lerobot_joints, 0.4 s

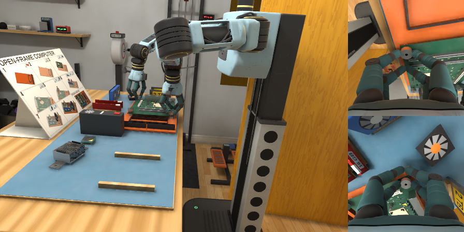R joints 93 34 -113 93 -94 67 -6, 507 -150 55, 8 -3 -100, -41 -91 -1, 0, tips 19 -10 128, 19 5 127, -19 17 130, -19 -18 131. L joints 87 35 -111 127 75 -62 -96, 311 38 56, -3 -20 -98, 99 -16 0, 18, tips 19 18 130, 19 -17 131, -19 -7 127, -19 7 127. Torso joints 749. Base. Camera 289 1030 396, 1 -94 -35, -100 -4 6
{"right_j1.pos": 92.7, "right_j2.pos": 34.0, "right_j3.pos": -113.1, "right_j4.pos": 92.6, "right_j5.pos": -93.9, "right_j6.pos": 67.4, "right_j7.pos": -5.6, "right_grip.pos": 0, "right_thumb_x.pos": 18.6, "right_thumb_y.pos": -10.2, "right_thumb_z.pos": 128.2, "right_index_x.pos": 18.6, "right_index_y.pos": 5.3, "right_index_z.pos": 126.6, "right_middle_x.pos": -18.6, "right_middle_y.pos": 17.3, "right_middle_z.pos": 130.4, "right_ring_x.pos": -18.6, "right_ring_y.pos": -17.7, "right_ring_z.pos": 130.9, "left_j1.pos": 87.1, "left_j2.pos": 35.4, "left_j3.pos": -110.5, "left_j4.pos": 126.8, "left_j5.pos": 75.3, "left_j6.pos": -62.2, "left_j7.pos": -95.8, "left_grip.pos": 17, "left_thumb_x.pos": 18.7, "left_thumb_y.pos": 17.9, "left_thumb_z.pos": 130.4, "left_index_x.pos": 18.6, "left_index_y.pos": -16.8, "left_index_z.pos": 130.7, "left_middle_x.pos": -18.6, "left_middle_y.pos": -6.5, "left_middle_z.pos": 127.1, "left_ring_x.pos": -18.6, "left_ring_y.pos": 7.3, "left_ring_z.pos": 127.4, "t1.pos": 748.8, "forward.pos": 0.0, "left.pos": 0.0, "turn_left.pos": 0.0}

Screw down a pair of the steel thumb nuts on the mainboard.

{"right_j1.pos": 92.7, "right_j2.pos": 33.6, "right_j3.pos": -113.1, "right_j4.pos": 92.4, "right_j5.pos": -94.0, "right_j6.pos": 69.0, "right_j7.pos": 8.5, "right_grip.pos": 12, "right_thumb_x.pos": 18.7, "right_thumb_y.pos": -18.2, "right_thumb_z.pos": 130.3, "right_index_x.pos": 18.6, "right_index_y.pos": 16.3, "right_index_z.pos": 130.5, "right_middle_x.pos": -18.6, "right_middle_y.pos": 16.3, "right_middle_z.pos": 130.4, "right_ring_x.pos": -18.6, "right_ring_y.pos": -16.6, "right_ring_z.pos": 129.9, "left_j1.pos": 88.0, "left_j2.pos": 34.5, "left_j3.pos": -110.9, "left_j4.pos": 125.3, "left_j5.pos": 79.8, "left_j6.pos": -62.2, "left_j7.pos": -111.8, "left_grip.pos": 16, "left_thumb_x.pos": 18.8, "left_thumb_y.pos": 19.0, "left_thumb_z.pos": 130.4, "left_index_x.pos": 18.6, "left_index_y.pos": -17.8, "left_index_z.pos": 130.7, "left_middle_x.pos": -18.6, "left_middle_y.pos": -7.6, "left_middle_z.pos": 127.7, "left_ring_x.pos": -18.6, "left_ring_y.pos": 8.3, "left_ring_z.pos": 127.7, "t1.pos": 749.3, "forward.pos": 0.0, "left.pos": 0.1, "turn_left.pos": 0.0}
